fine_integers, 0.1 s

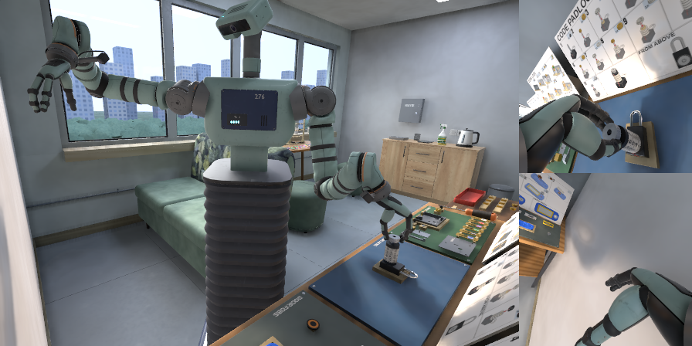R 359 -433 398, 0 0 -100, 100 0 0, 81, tips 13 -10 103, 18 89 104, 3 90 105. L 355 400 102, 0 1 -100, -12 -99 -1, 20, tips 13 -22 104, 19 -56 105, 5 -54 105. Base. Camera 989 58 421, -97 -2 -25, -3 100 4
35869,-43270,39793,-22194,-22192,-45,8060,1259,-1035,10330,1784,8898,10428,338,8962,10529,35451,39965,10162,-31248,1955,2,2014,1272,-2219,10442,1936,-5550,10515,489,-5435,10548,0,0,0

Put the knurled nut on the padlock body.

35801,-43171,39883,-22203,-22200,-37,8060,1258,-1031,10331,1785,8896,10429,337,8960,10529,35434,40076,10090,-30323,8191,3,522,1327,-3607,10051,1863,-4889,10336,482,-4760,10312,1,-9,-6
